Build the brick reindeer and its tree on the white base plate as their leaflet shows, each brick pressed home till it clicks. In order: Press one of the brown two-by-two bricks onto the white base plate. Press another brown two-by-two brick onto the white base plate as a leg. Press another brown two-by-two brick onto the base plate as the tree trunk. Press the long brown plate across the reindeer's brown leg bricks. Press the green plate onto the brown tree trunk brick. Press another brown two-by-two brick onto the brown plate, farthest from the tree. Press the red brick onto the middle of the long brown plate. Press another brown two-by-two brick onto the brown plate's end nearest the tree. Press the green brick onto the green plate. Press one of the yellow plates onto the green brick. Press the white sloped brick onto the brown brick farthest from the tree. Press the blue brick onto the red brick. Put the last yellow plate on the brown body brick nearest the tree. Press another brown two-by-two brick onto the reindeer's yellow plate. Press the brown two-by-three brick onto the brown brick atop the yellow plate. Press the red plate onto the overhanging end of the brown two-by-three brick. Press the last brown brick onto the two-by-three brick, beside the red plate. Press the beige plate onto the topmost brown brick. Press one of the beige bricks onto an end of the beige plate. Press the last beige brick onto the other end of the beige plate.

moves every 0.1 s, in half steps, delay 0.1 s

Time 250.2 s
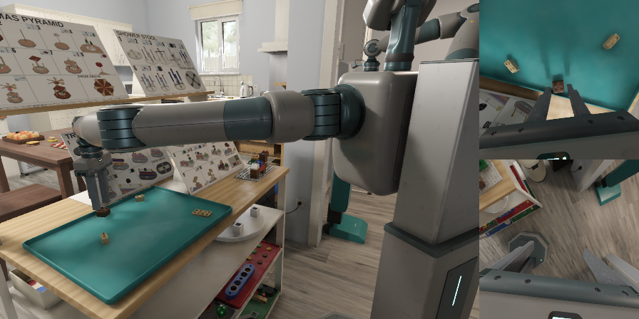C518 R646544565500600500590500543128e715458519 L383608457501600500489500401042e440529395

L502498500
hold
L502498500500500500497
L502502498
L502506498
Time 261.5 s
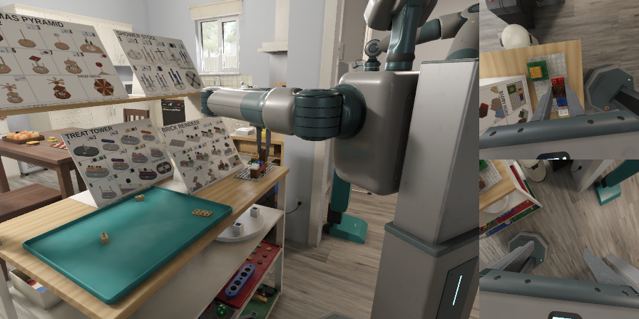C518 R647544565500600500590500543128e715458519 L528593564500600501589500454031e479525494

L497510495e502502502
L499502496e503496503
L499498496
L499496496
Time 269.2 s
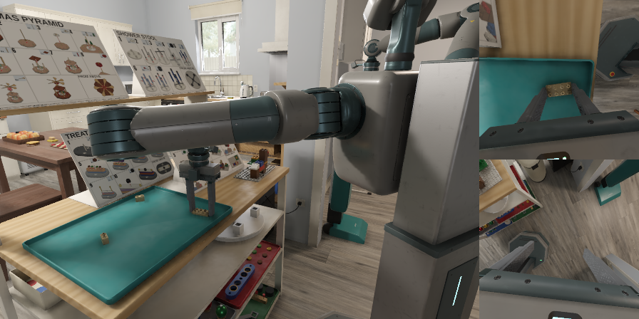C518 R646544565500600500590500543128e715458519 L468614457500600500593500464064e444529378

L542444569500502500500e477496587
L560452599500504500500e471498633
L568460617500504500500e473494658
L573464625500504500500
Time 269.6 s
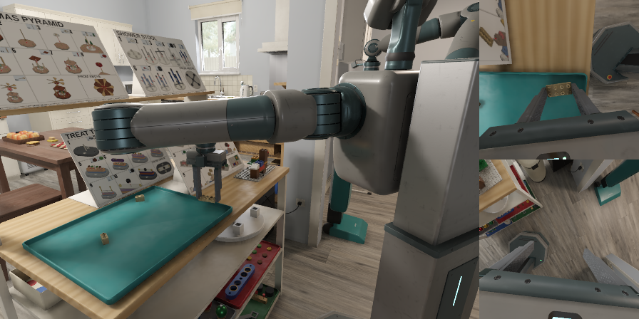C518 R646544565500600500590500543128e715458519 L474606468500600500593500463064e441528388

L575464625500504500500
L575464625500504500500
L575466625500504500500
L577466625502504500500
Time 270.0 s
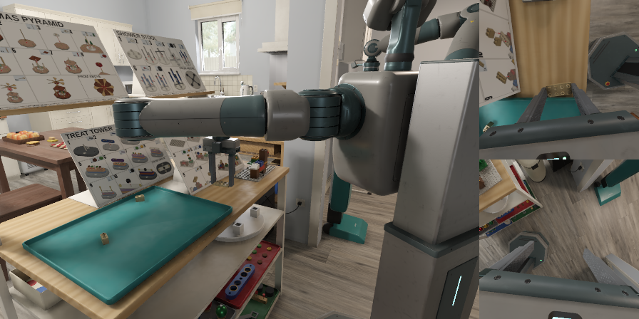C518 R646544565500600500590500543128e715458519 L485600488500600500592500461064e439527415

L577466625502504500500e531486658
L574466627502504500500e540484652
L574466627e549480648
L575466625500504498500e558482644
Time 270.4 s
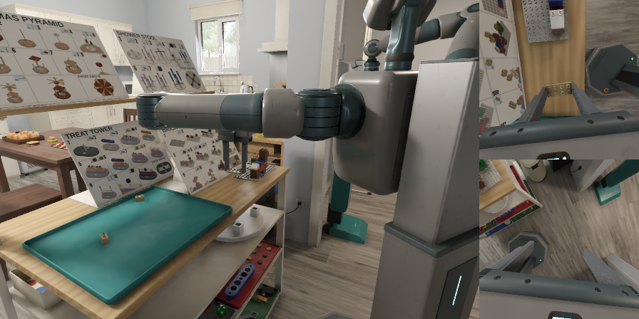C518 R646544566500600500590500543128e715458519 L497595509500600500591500459064e443525440

L575466625502504498500e561482632
L575466625502506500500
L575466625
L575466625502504500500
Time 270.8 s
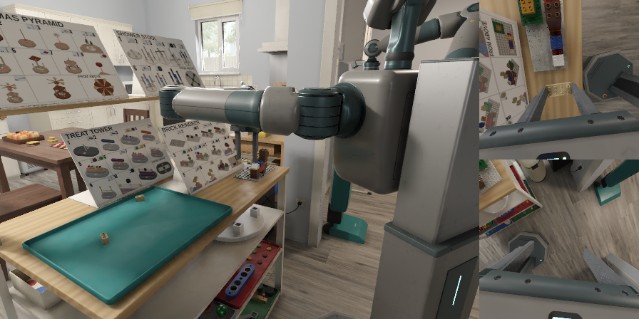C518 R646544566500600500590500543128e715458519 L509590530500600499590500457064e452522463

L573466625502504500500
L570468620
L567470613502504500500
L558476601e585486580
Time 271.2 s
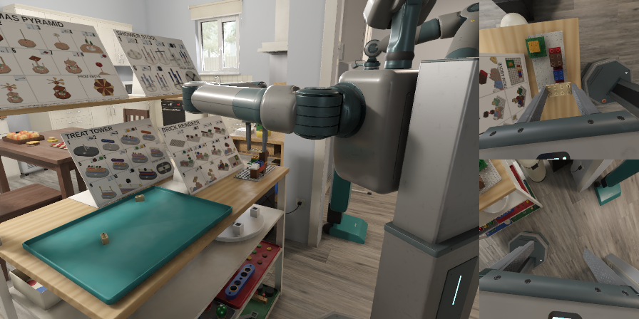C518 R646545566500600500590500543128e715457519 L521585550500600499589500455064e466520482

L549486583e576488566
L531504554
L516518528
L504520509
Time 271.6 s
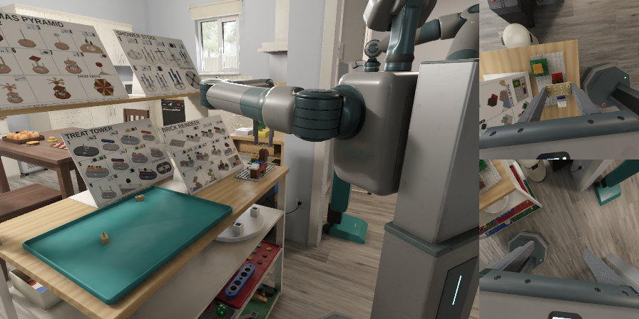C518 R647545566500600500590500543128e715458519 L529584563500600499589500454064e479518493

hold
hold
L498500498
hold
hold
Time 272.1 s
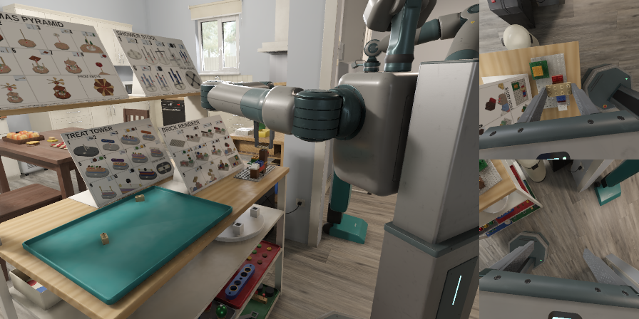C518 R646544566500600500590500543128e715458519 L529586564500600500589500454064e480519494

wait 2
L497498495
hold
L497498495
hold
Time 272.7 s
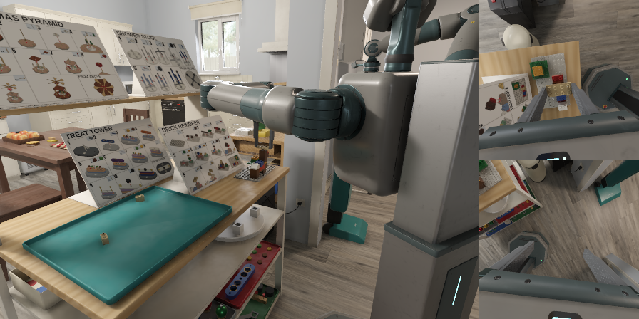C518 R646544566500600500590500543128e715458519 L528586563500600500589500454064e479519494

hold
L498500498500502500490
L498504498500502500490
L498506498500502500490
L498506498
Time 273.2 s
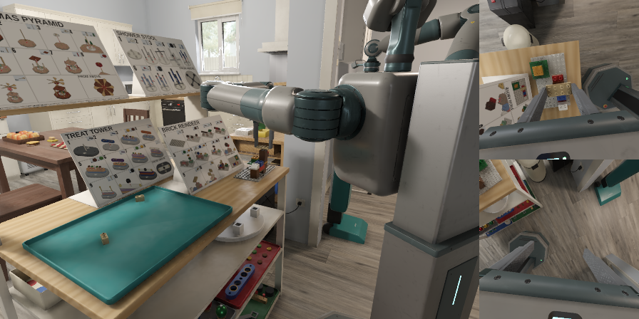C518 R646544566500600500590500543128e715458519 L528586563500600500589500454063e479519494

L498506498
L498508498
L498512498
L498516498
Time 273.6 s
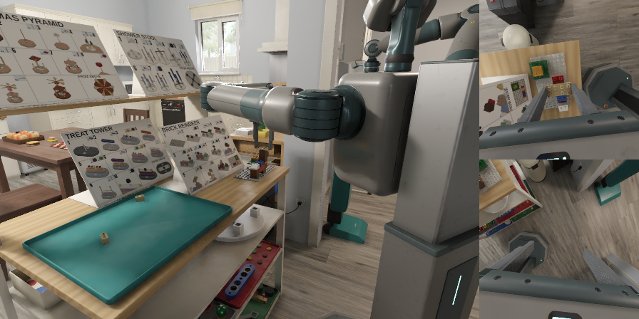C518 R646544566500600500590500543128e715458519 L528588563500600500588500453063e479520494

L498522498
L498526498
hold
hold
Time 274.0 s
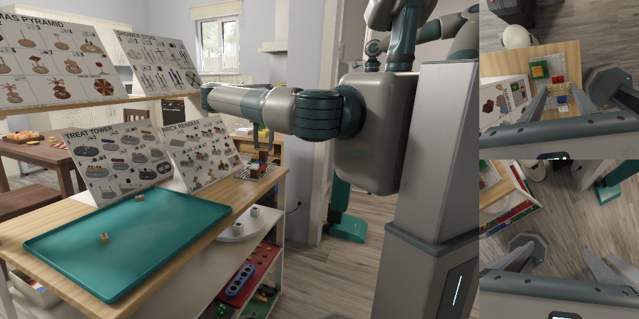C518 R647544565500600500590500543128e715458519 L528588563500600500588500453063e479521494

L498512498
L498502498
L498498498
hold
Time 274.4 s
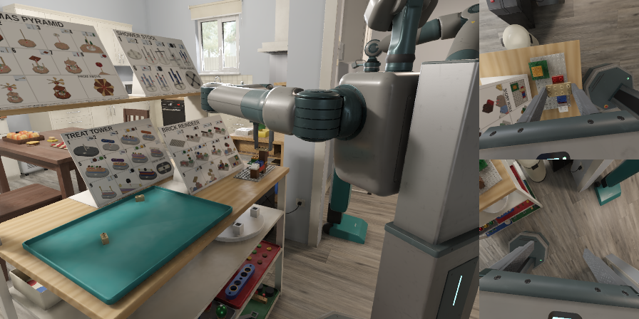C518 R646545565500600500590500543128e715459519 L528588563500600500588500453063e479521494

L499496496
hold
hold
hold
hold
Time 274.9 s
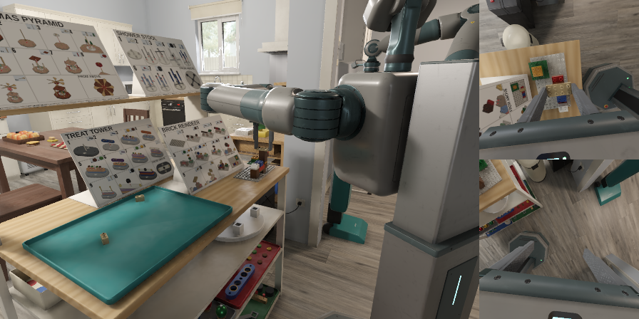C518 R646544566500600500590500543128e715459519 L528588563500600500588500453063e479521494

L500496498500500500511
hold
hold
hold
L498486498
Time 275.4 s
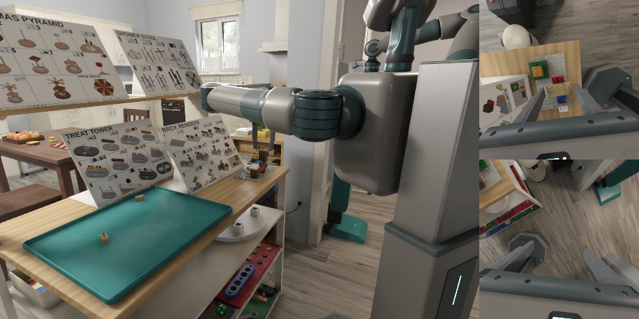C518 R646544566500600500590500543128e715458518 L528588564500600500588500453074e479521494

L497464495
L484452478500502500500
L460460450500506500500
L434482418500512500500e427488433
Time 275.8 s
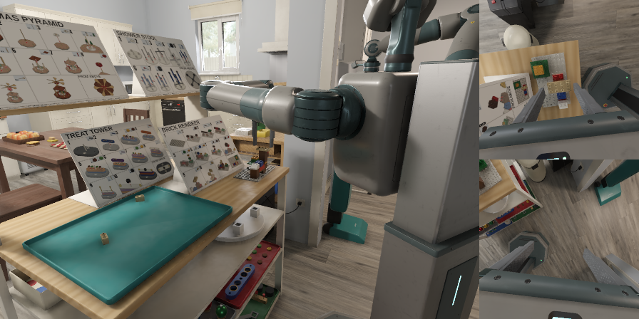C518 R646545566500600500590500543128e715458519 L527583562500600500588500453074e479519494

L414500397500516498500
L406512385500520498500
L405516383500520498500
L405518381498520500500
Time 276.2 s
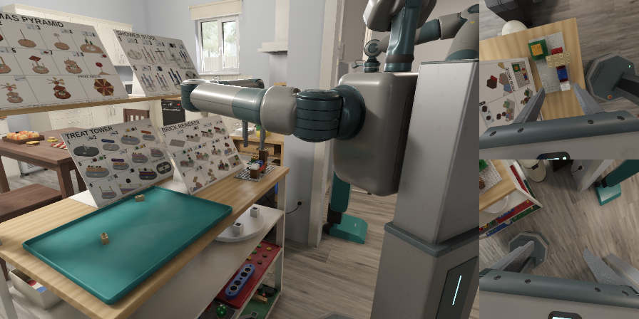C518 R646544565500600500590500543128e715459519 L514583547500600501584500445074e465518480

L405520383498520500500
L405520381498520500500e427512375
L403520382498520500500
L403518380500520502500
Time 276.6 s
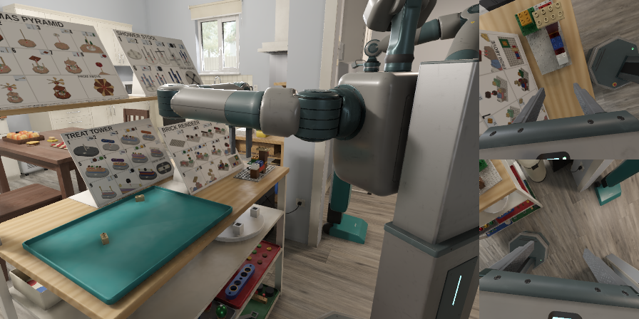C518 R646544566500600500590500543128e716459519 L499586528500600501577500436074e452521461

L403520380498520502500
L405520381498520500500
L405518383498520500500
L403518384500520500500
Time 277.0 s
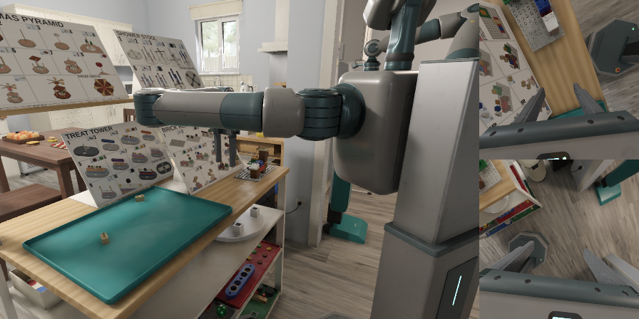C518 R646544565500600500590500543128e715458519 L484590510500600500569500428074e443523438

L400518388500520502500
L394520395500520502500e488506366
L385520407498520502500e495504376
L376520423498520500500e502504396
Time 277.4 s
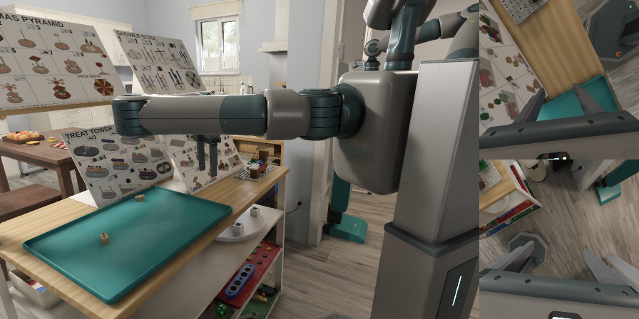C518 R646544565500600500590500543128e715458519 L467593492500600501561500420074e439525414

L366520438498520500500e504504415
L360520455500520500500
L357520473500520502500
L353518488502520502500
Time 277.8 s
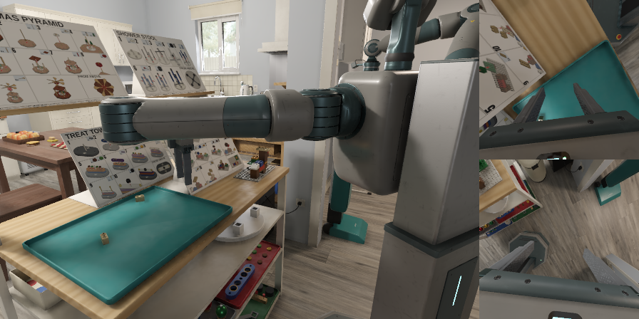C518 R646544565500600500590500543128e715458519 L446596483501600500551499414074e439526399

L352518500500520502500
L354518505500518502500
L359516508500518502500
L375520507501516504500
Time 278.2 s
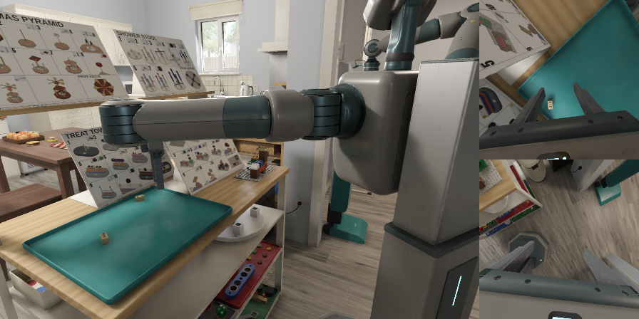C518 R646544565500600500590500543128e715458519 L422600482502600500542499409074e439527399

L396526506501514504500e497506540
L429534507e498506536
L458536505
L485532505
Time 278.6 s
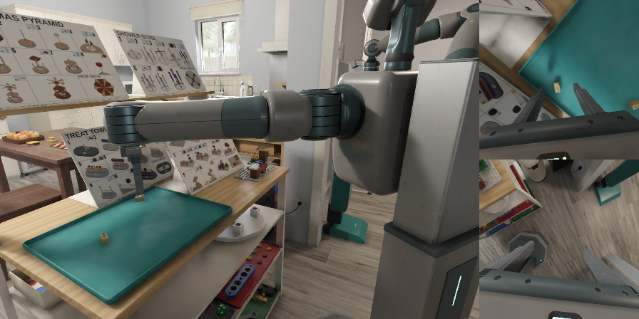C518 R646544565500600500590500543128e715458519 L406604483501600500535499406074e439528404

hold
hold
hold
hold
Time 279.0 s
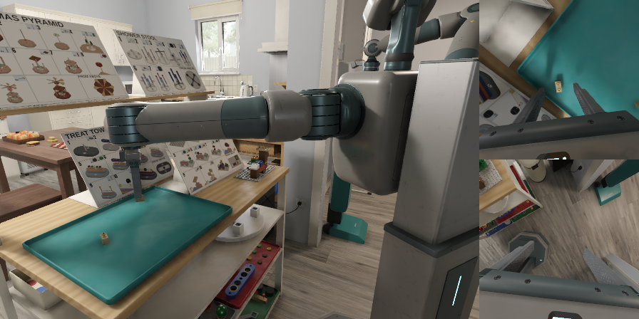C518 R646544565500600500590500543128e715458519 L405608483500600500535500406074e439529406

hold
hold
hold
L506496501
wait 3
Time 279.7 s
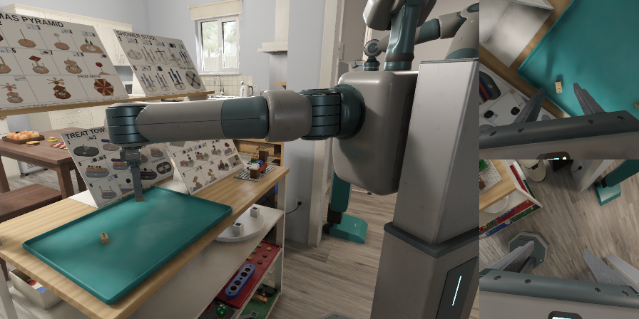C518 R646544565500600500590500543128e715458519 L405608484500600500535500406074e439529406

hold
L502508500500502500460
L502518500500502500460
L502526498500502500460
L500528498500500500483
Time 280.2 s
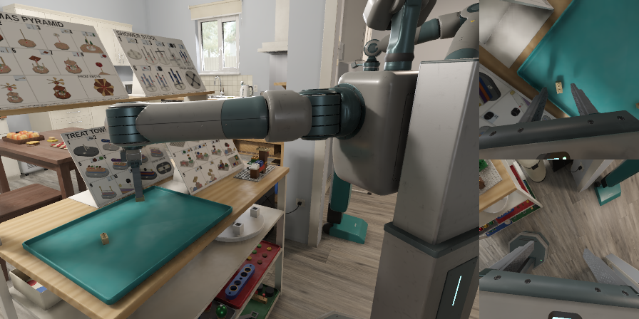C518 R646544565500600500590500543128e715458519 L405609484500600500534500406045e439529406

L500524498
L502520500
hold
hold
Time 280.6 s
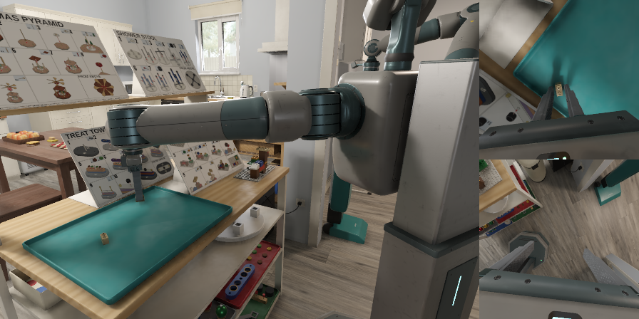C518 R646544565500600500590500543128e715458519 L405614484500600500534500406028e439531407

hold
hold
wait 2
L500498498500500500472
hold
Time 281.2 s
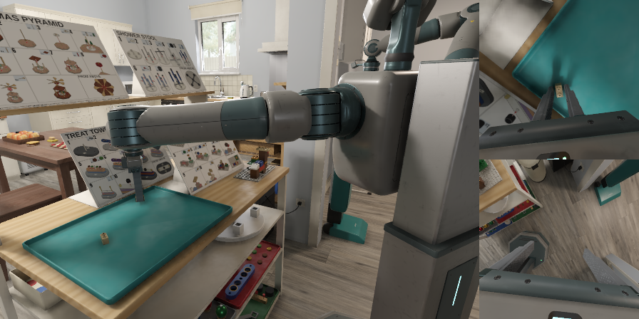C518 R646544565500600500590500543128e715458519 L405614484500600500534500406028e439531407

hold
hold
L502484498
L502464498
L517442498
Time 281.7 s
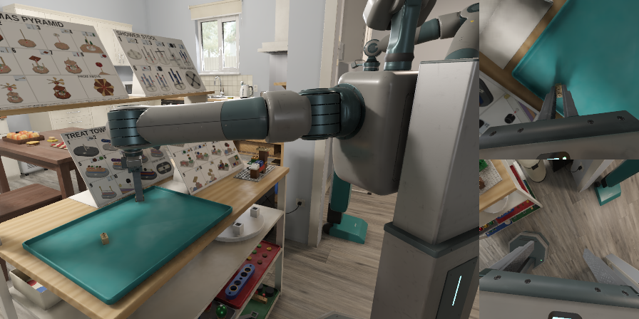C518 R646544565500600500590500543128e715458519 L405614484500600500534500406015e439531407

L544430495500496500500
L577434492500492500500
L609448489500486500500
L630464486500484498500
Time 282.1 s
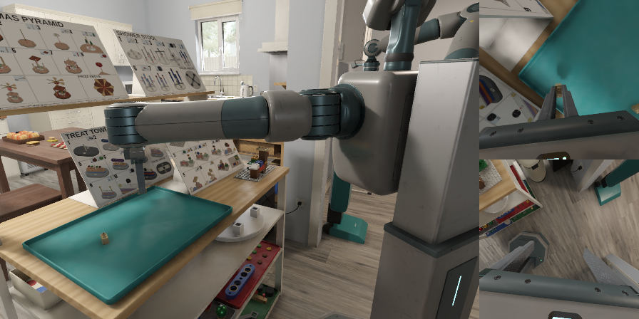C518 R646544565500600500590500543128e715458519 L410605484499600500536500407015e439529403

L643472484500482498500e501488466
L646476487498480498500e502490480
L647476491498480498500e500490490
L647476502498480498500e498494510
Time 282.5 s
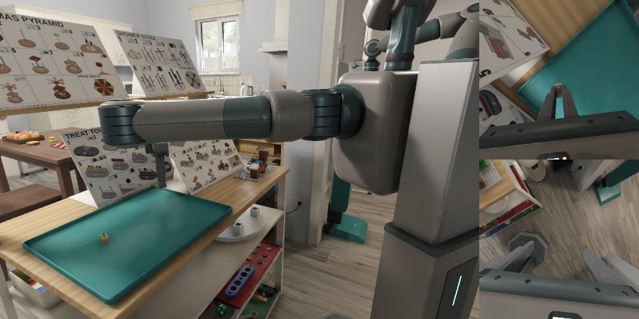C518 R646544565500600500590500543128e715458519 L431600482499600501544501410015e440527397

L645476511498480498500e496494530
L641476527498480498500e494494556
L638476545500482498500e495494581
L630476561500482498500e498492604
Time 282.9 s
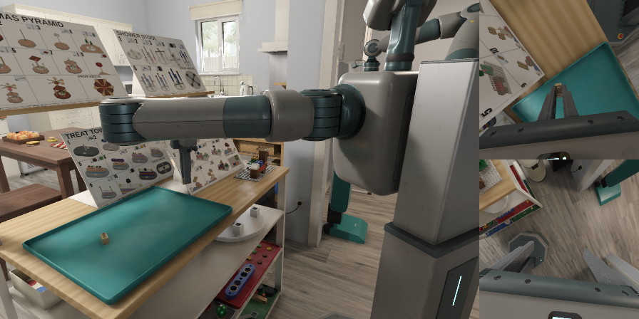C518 R646544565500600500590500543128e715458519 L454596483499600500554501416015e439526400

L623476576500482498500
L614474588500480498500
L608474597500480498500
L602474602500480498500
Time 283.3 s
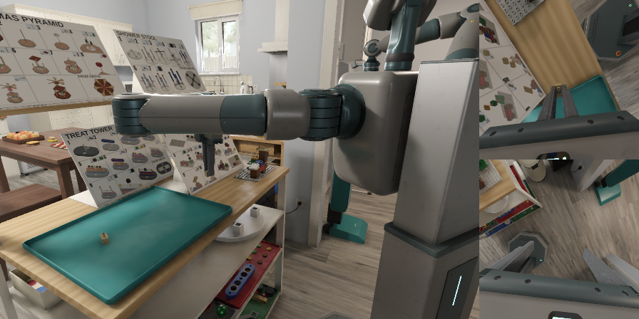C518 R646544565500600500590500543128e715458519 L473592495499600500563501422015e439524417

L600476604500482498500e533486649
L598476603500482498500e540484644
L598476603502482500500e547480639
L598478603502480500500
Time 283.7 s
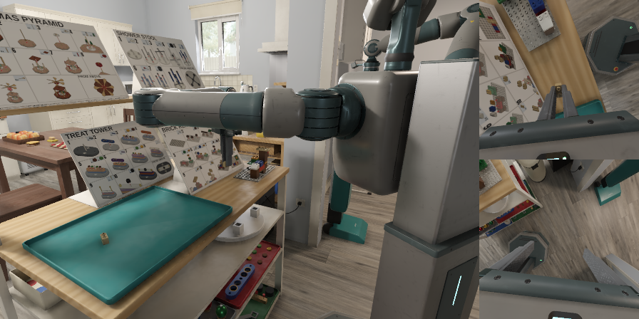C518 R646544565500600500590500543128e715458519 L489589511500600499571500429015e443522441

L598476603502480500500
L598476605502480500500
L598476603502482498500
L598476603502482498500
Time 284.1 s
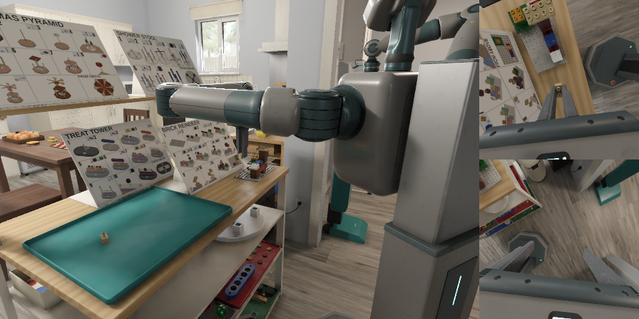C518 R646544566500600500590500543128e715458519 L505585529500600499578500437015e452520462

L598476603502482498500e589484616
L595476601502482500500e593480608
L589478597502482500500
L581482587502484500500
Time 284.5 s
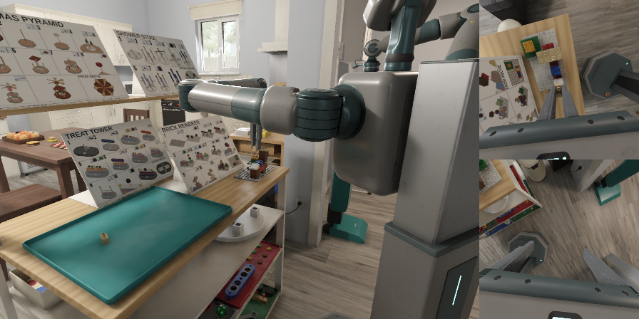C518 R646544566500600500590500543128e715458519 L520582546500600499584500446015e466517481

L568490574502486500500
L550502554
L528516531
L513522513502498498500
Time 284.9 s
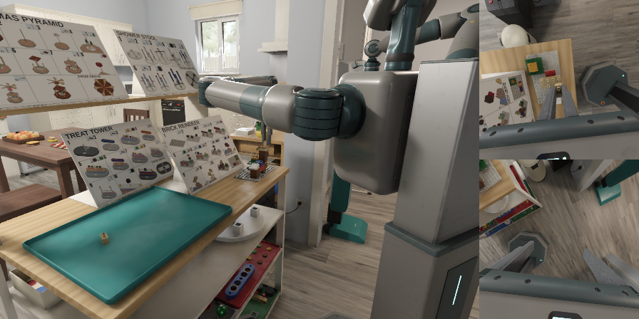C518 R647545566500600500590500543128e715458519 L532580559500600499588500453015e479516493

hold
L500508498
hold
hold
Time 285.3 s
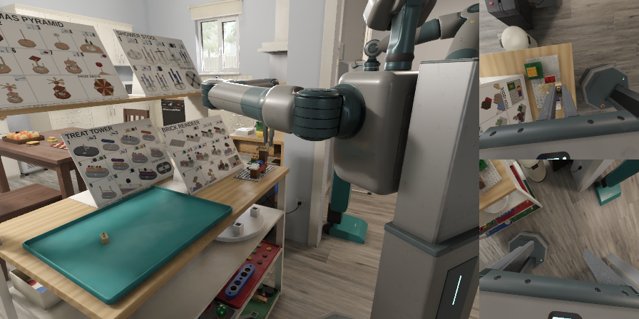C518 R646544565500600500590500543128e715458519 L534583561500600500589500454015e480518495

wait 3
L497498495
L495498495
hold
hold
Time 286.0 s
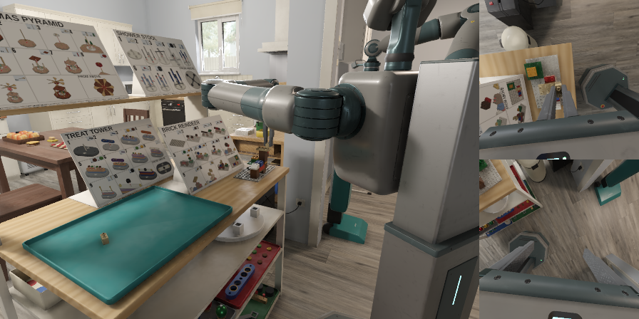C518 R646544566500600500590500543128e715458519 L534583561500600500589500454015e480518494

hold
hold
L498502498
L498504498500498500500
L498506498
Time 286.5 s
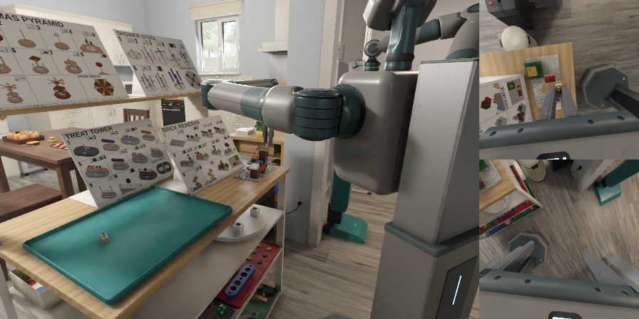C518 R646544566500600500590500543128e715458519 L534583561500600500589500454015e480518494

L498506498
L501506496
L501506496
L501508496
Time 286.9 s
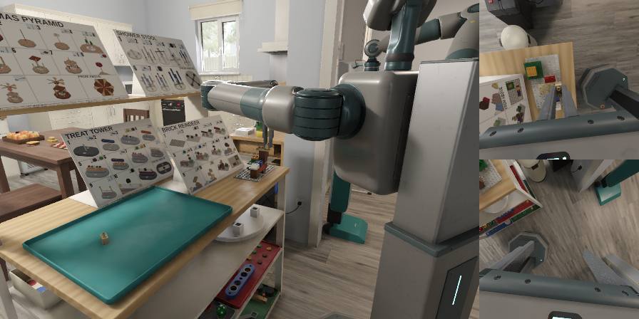C518 R646544566500600500590500543128e715458519 L534585561500600500589500454015e480519494

L498510498
L498512498
L498514498
hold
